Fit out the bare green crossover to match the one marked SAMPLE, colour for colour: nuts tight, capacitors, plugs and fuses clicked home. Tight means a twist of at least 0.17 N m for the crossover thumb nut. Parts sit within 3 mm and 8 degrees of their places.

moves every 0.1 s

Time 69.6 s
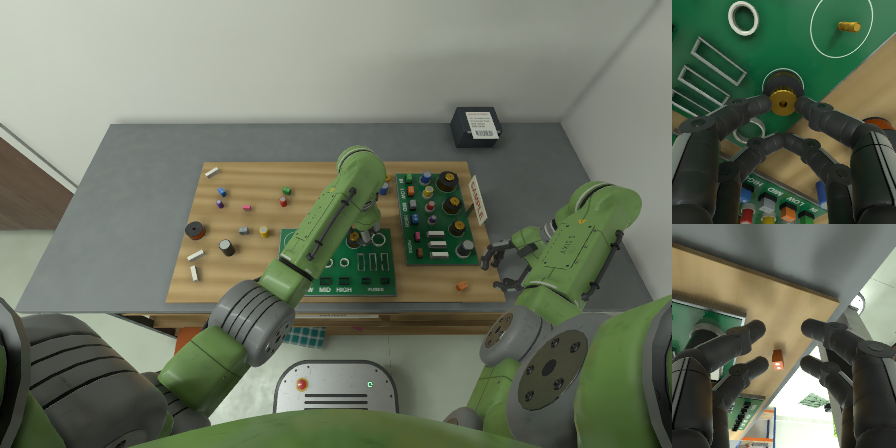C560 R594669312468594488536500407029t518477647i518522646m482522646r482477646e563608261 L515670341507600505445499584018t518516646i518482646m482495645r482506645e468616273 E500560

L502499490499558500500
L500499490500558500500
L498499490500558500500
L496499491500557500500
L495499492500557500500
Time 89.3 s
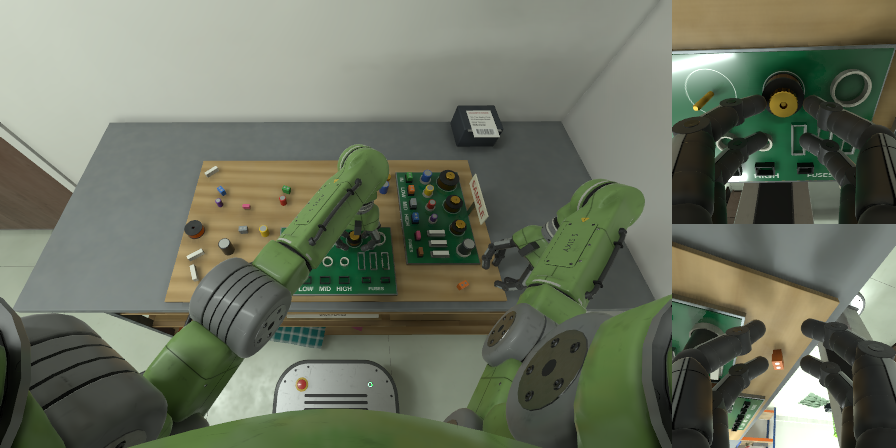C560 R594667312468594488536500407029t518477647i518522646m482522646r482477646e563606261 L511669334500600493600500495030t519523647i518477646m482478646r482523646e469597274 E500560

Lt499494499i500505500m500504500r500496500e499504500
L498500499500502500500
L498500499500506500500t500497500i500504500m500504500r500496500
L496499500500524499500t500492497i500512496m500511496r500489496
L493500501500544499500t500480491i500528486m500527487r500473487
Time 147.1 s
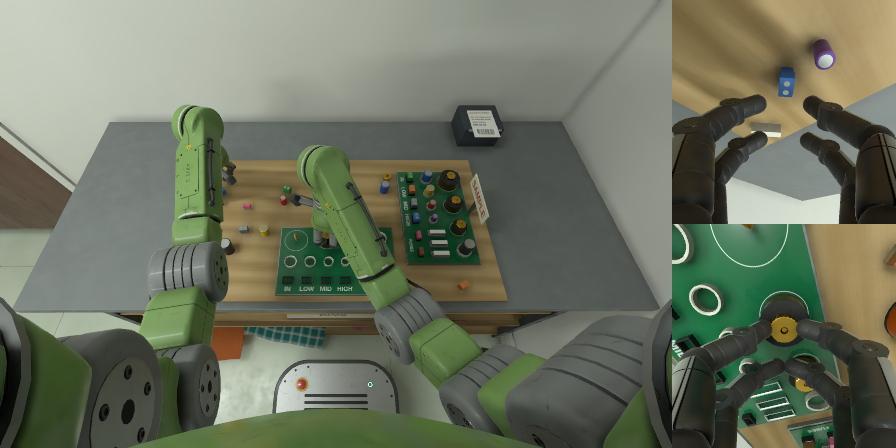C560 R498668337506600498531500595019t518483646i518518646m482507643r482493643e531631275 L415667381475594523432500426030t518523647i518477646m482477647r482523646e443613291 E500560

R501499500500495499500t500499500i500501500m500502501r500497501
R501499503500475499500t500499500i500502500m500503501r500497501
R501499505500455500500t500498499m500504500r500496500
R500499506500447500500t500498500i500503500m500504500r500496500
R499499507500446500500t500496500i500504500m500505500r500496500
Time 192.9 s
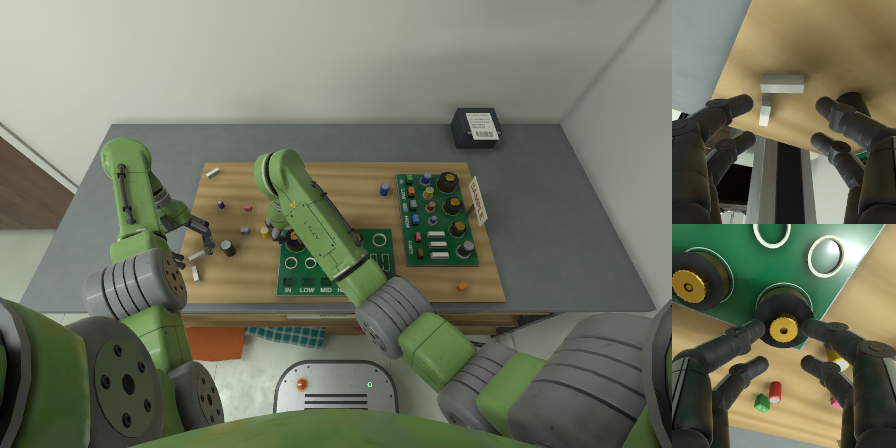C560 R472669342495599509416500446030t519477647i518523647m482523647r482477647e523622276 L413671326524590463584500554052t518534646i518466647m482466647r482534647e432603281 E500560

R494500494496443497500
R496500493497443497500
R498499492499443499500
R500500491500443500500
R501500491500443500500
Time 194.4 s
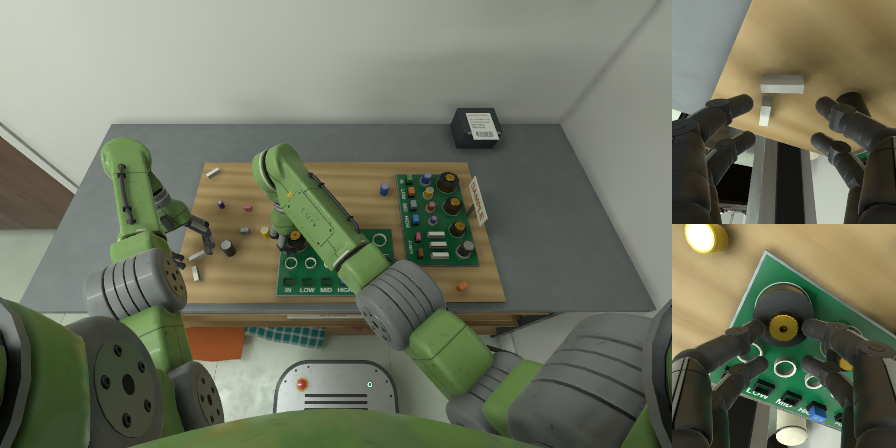C560 R477669335504600495579500562030t519477647i518523647m482523647r482477647e522608277 L413671326524590463584500554052t518534646i518466647m482466647r482534647e432603281 E500560

R506500503500458500500
R503499501500481500500
hold
hold
R501500499t500501500m500499500r500501500
R500501499t500506500i500495500m500495500r500505500
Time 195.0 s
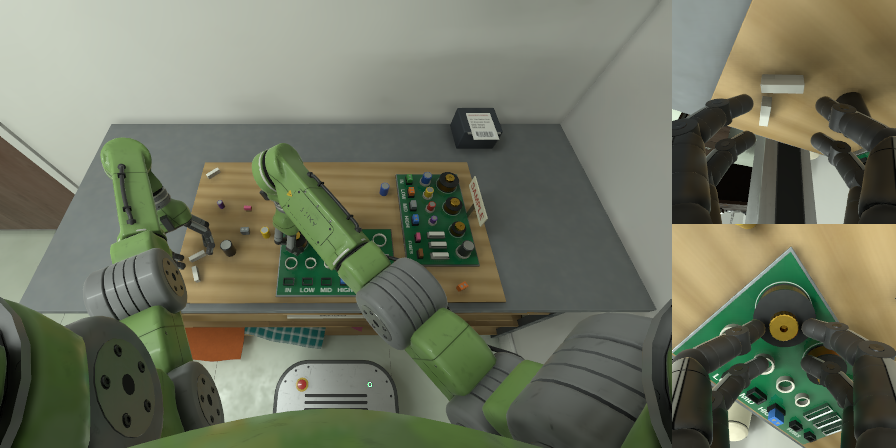C560 R478669336506600496559500581030t519477647i518523647m482523647r482477647e522606278 L413671326524590463584500554052t518534646i518466647m482466647r482534647e432603281 E500560

R500501499500501500500
R500500499500502500500i500495500m500495500r500505500
R500500499500506500500t500505498i500493498m500493498r500507498
R498500497500526500500t500513494i500481492m500482492r500518492
R496500495500547500500t500519491i500474488m500476488r500524488
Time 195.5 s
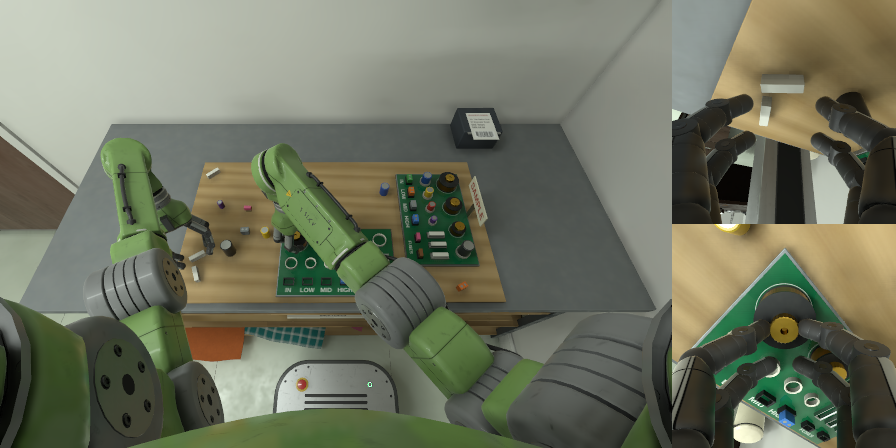C560 R477670335505600495572500569021t518483646i518519646m482512644r482488644e522607278 L413671326524590463584500554052t518534646i518466647m482466647r482534647e432603281 E500560

R494499495501556500500t500515494i500478491m500485493r500515493
R493499497501557500500i500480492m500493497r500508497
R493499499500558501500t500513495i500482493m500495498r500506498
R493499500500558501500t500512496i500483494m500496499r500505499
R494499502500558500500t500510496i500485495m500497499r500503499
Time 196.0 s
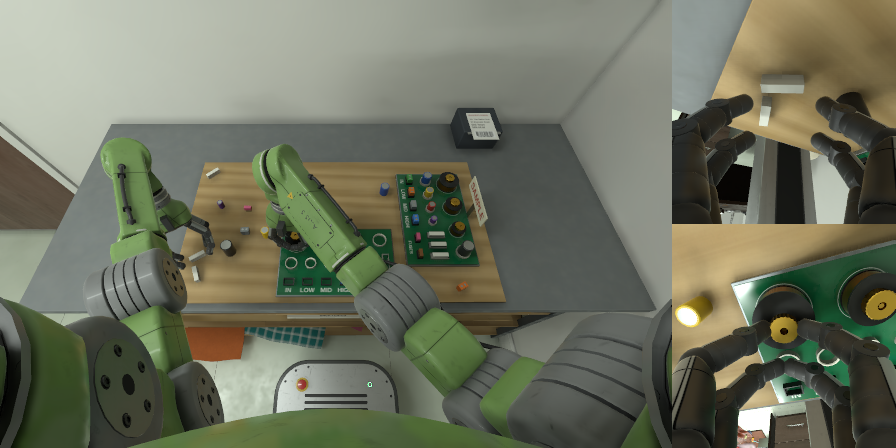C560 R472670334498600493595500468019t518483646i518518646m482506642r482494642e522613278 L413671326524590463584500554052t518534646i518466647m482466647r482534647e432603281 E500560

R494499503500558500500t501509497i500487496m500499500r500501500
R495499505500558500500t501507498i500490497m500501501r500499501
R497499506500558500500t501506498i500492497m500503501r500497501
R499500506500558500500t500505499i500494499m500504502r500495502
R500500507500559500500t500504499i500496499m500505502r500495502
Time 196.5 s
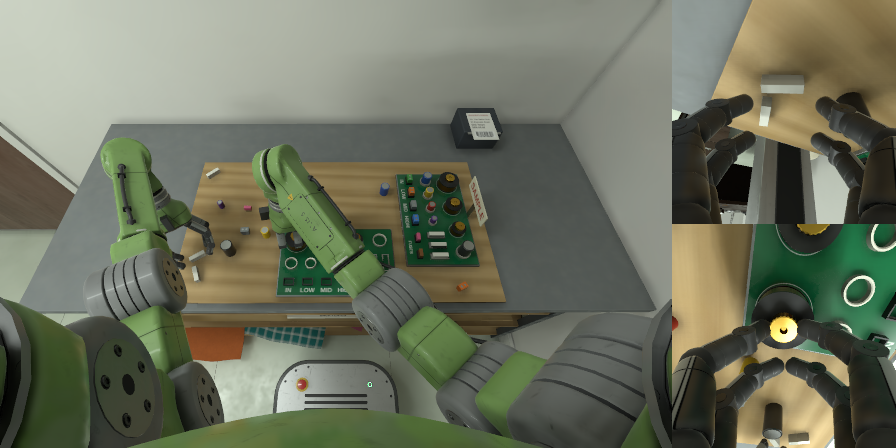C560 R470669338493600499514500401020t519482647i518518646m482509643r482491644e522619278 L413671326524590463584500554052t518534646i518466647m482466647r482534647e432603281 E500560

R502500507500558500500t500503499i500497499m500505502r500495502
R504500506500558500500i500498499m500505501r500496501
R506500505500558500500t500502499r500497501
R507500504500559500500i500499500
R508500503500559500500t500505499i499495499m500497500r500502499
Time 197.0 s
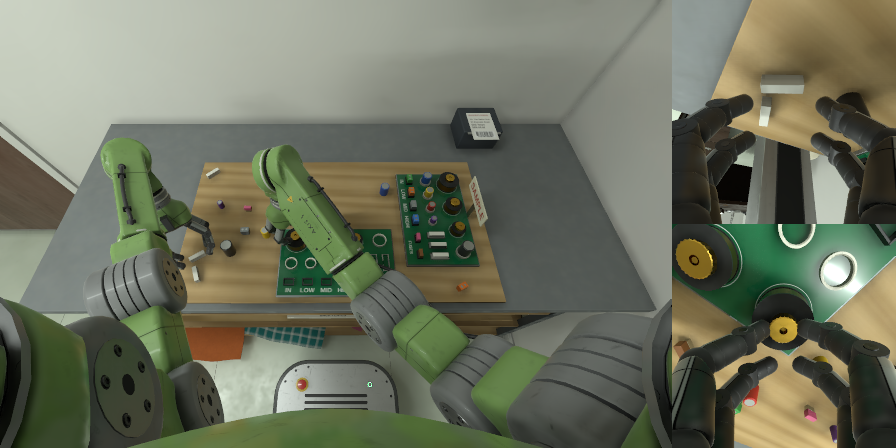C560 R471669342496600506418500443020t518482647i518518646m482515645r482486646e521622279 L413671326524590463584500554052t518534646i518466647m482466647r482534647e432603281 E500560

R508500501500558500500t500509497i499490497m500492497r500508497
R509500499500558500500t501510497i499487496m500490497r500510496
R509500498500558500500t501508497i499490497m500494498r500506498
R508500496500558500500t501506498i499493498m500501501r500499501
R507500495500558500500t500504499i499495499m500505502r500495502
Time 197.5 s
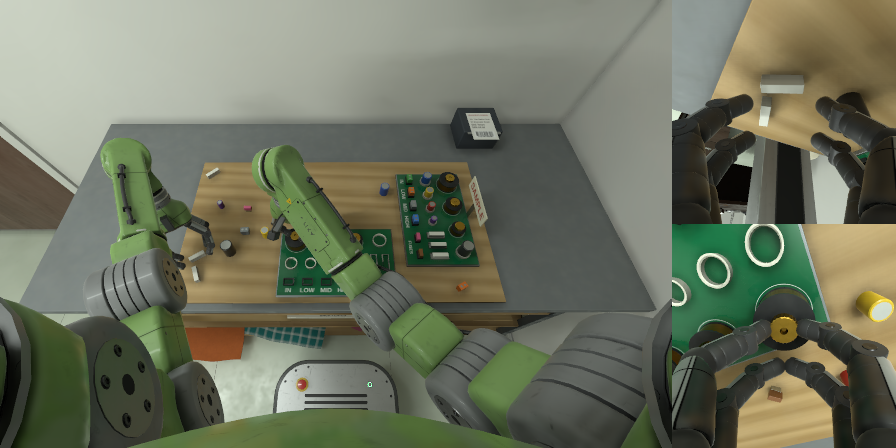C560 R476670342503600506412500548019t518483646i518518646m482508643r482493643e521625279 L413671326524590463584500554052t518534646i518466647m482466647r482534647e432603281 E500560

R506500493500558500500t500503499i499497499m500506502r500494502
R505500492500558500500t500503499i499498499m500505501r500495501
R504500491500558500500t500502499i499498499m500504501r500496501
R502500492500554500500i499498500m500503501r500497501
R501500495500534500500i499496499m500501500r500499500
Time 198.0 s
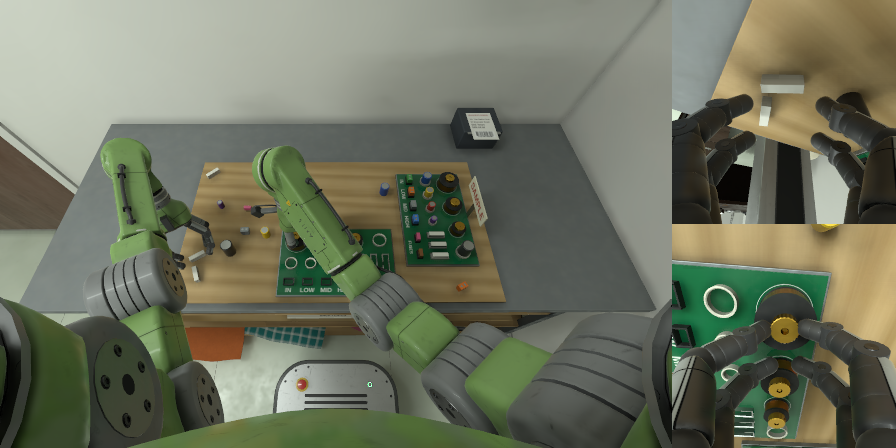C560 R478670338506600500500500600020t518483646i518519646m482515646r482486645e521627280 L413671326524590463584500554052t518534646i518466647m482466647r482534647e432603281 E500560

R501500497500512500500t501506498i499492498m500496499r500504499
Rt501508497i499490497m500493497r500507497
R501500499t501509497i499489496m500492497r500508497
Rt500506498i499492498m500497499r500503499
R501499499t500502499i500498499m500502501r500498501
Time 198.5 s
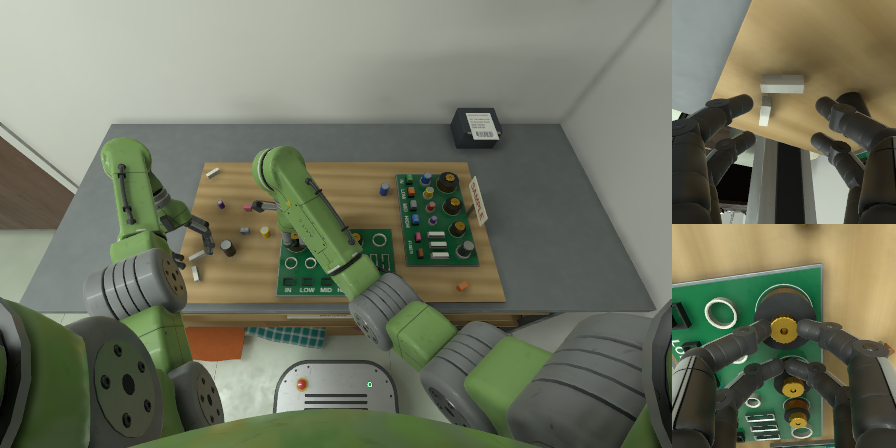C560 R478670338506600499510500599019t519483646i518518646m482508643r482493643e521627280 L413671326524590463584500554052t518534646i518466647m482466647r482534647e432603281 E500560

R501498500500495500500t500499500i500501500m500505502r500495502
R501499503500475500500t500498500i500502500m500506502r500494502
R500499506500455500500t500498500i500502500m500505501r500495501
R499499506501447500500t500497500i500503500m500505500r500495500
R497499506501445500500t500496500i500504500m500505500r500495500
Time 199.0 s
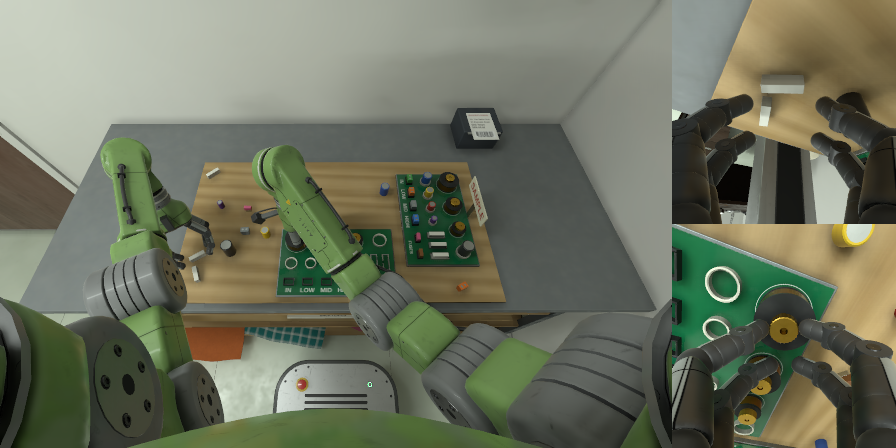C560 R478669340506600503455500589025t519480646i518521646m482515645r482486645e521626280 L413671326524590463584500554052t518534646i518466647m482466647r482534647e432603281 E500560

R495499505500445500500
R495499504500445500500i500501500m500505501r500495501
R494499502500445500500m500504501r500495501
R494499501500445500500m500504501
R493499499500444501500r500497501
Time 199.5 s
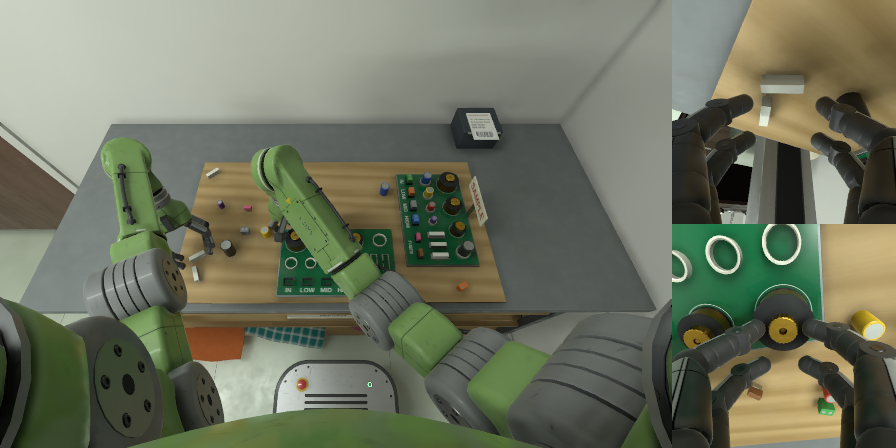C560 R474669343501600506400501505031t519477646i518523646m482521646r482479646e521624280 L413671326524590463584500554052t518534646i518466647m482466647r482534647e432603281 E500560

R493499498500445501500
R494499496500445500500
R495499494501445500500
R496499493501445501500
R497500492500444500500
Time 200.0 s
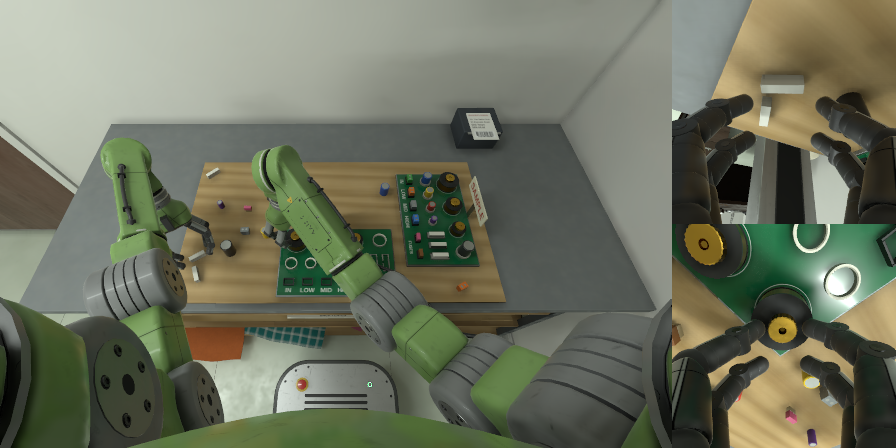C560 R470669340494600504446500416030t519477646i518523646m482522646r482478646e521623279 L413671326524590463584500554052t518534646i518466647m482466647r482534647e432603281 E500560

R499499492500445500500
R500499491500445500500
R502499492500445500500
R503499492500444500500
R505500492500444500500
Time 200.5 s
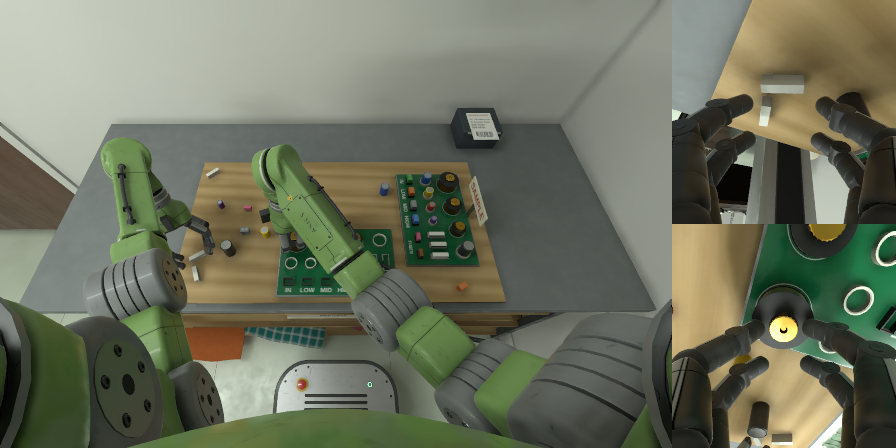C560 R470669336494600497547500412030t519477646i518523646m482522646r482478646e521619278 L413671326524590463584500554052t518534646i518466647m482466647r482534647e432603281 E500560

R506500493500445500500
R507499495500445500500
R508499496500445500500
R509499498500445500500
R509500499500444500500
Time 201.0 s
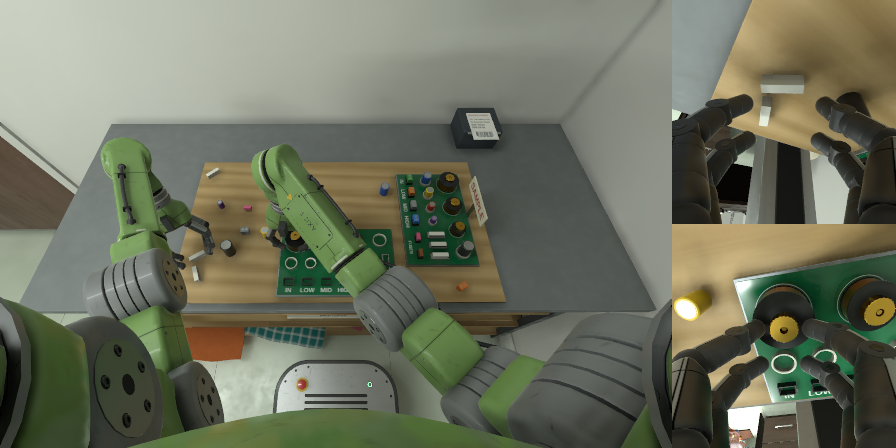C560 R474669334500600493600500497030t519477646i518523646m482522646r482478646e522614278 L413671326524590463584500554052t518534646i518466647m482466647r482534647e432603281 E500560

R508499500500444500500
R508499502500445500500
R507500504500445500500
R506500504500448500500
R504499502500468500500
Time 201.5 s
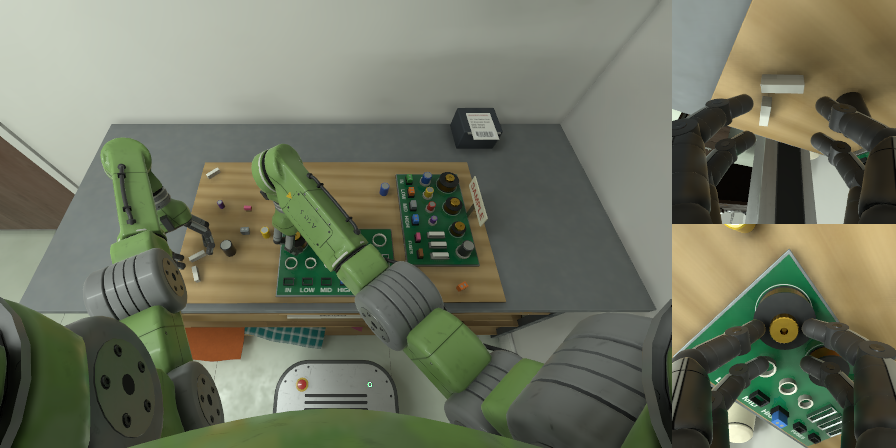C560 R478669336506600496554500584030t519477646i518523646m482522646r482478646e522609278 L413671326524590463584500554052t518534646i518466647m482466647r482534647e432603281 E500560

R502499500500489500500e500492501 Le500501501
hold
hold
R501500499500501500500t500502500i500498500m500498500r500503500
R501499500500502500500t500505500i500496500m500496500r500505500
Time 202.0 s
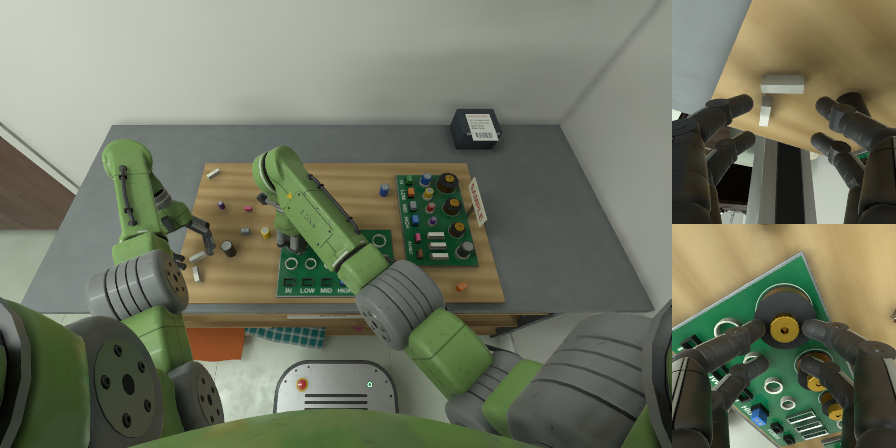C560 R478670336506600497545500589030t519477646i518523646m482522646r482478646e522608278 L413672326524590463584500554052t518534646i518466647m482466647r482534647e432604281 E500560

R501500499500502500500
R501500498500505500500t500504500i500496500m500496500
R499500496500524500500t500503499i500496499m500497499r500504499
R497500495500545500500t500512495i500482493m500483493r500518492
R495500495500554500500t500521490i500470485m500472485r500530484
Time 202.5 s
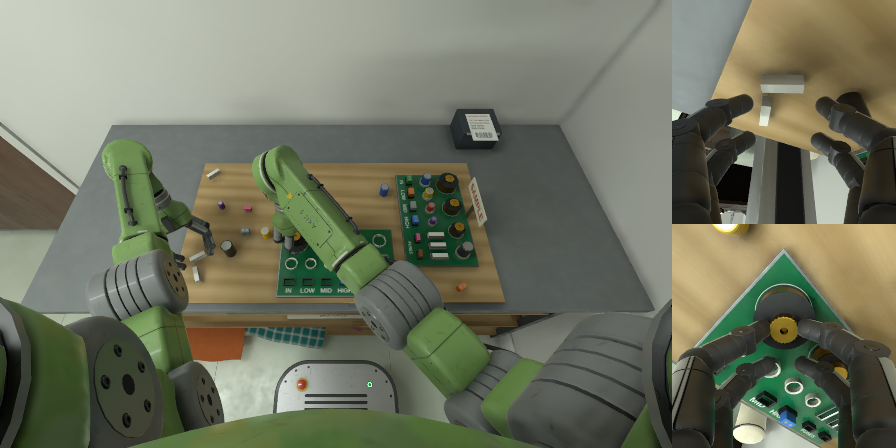C560 R477671335505600495574500567019t519483646i518518646m482514644r482487645e522610278 L413672326524590463584500554052t518534646i518466647m482466647r482534647e432604281 E500560

R494499495501555500500t500521490i500470485m500474486r500527485
R493499497501555500500t500520491i500472487m500483492r500516492
R493499499500556500500t500518492i500475489m500486494r500513494
R493499500500556500500t500516493i500477490m500488495r500511495
R494499502500555500500t500515494i500479491m500491496r500509496
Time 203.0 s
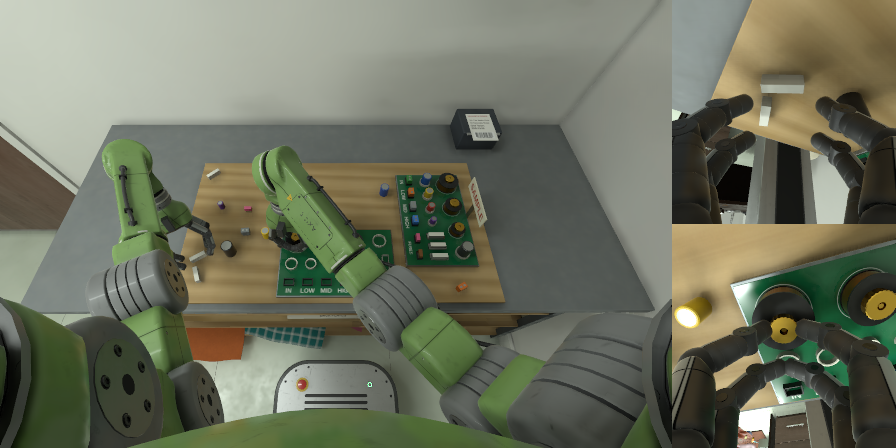C560 R473671334498600493595499468017t518484645i518517645m482506642r482495641e522615278 L413672326524590463584500554052t518534646i518466647m482466647r482534647e432604281 E500560

R494499503500555501500t500513495i500482493m500493497r500507497
R495499504501555500500t500511496i500483494m500495498r500506498
R497499505500555500500t500510497i500485495m500496499r500504499
R498499506500556500500t500509497i500487495m500498499r500503499
R500499507500556500500t500508497i500489496m500499500r500501500
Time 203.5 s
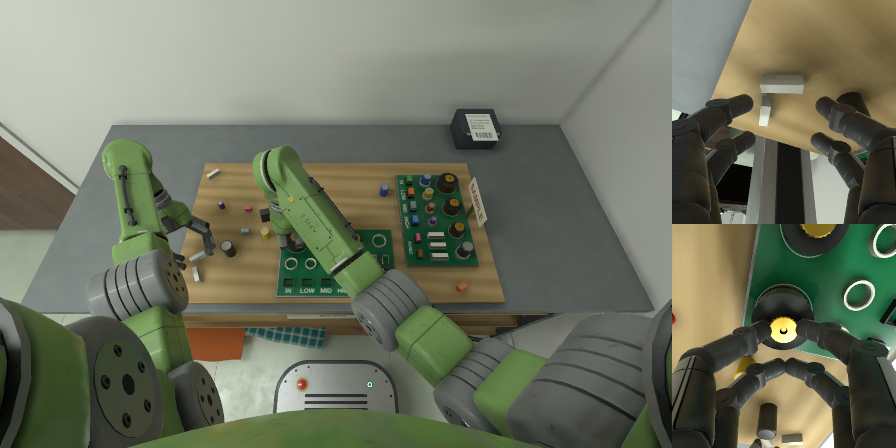C560 R470671338494600498519500402018t518483646i518517646m482507643r482494642e521620279 L413672326524590463584500554052t518534646i518466647m482466647r482534647e432604281 E500560

R501500507500555500500t500506498i500492498m500502501r500498501
R503500506500555500500t500504499i500495499m500504502r500496502
R504500506500556500500t500503499i500496499m500505502r500495502
R505500505500556500500t500502499i500497499m500506502r500494502
R507500504500555500500i499498499m500505501
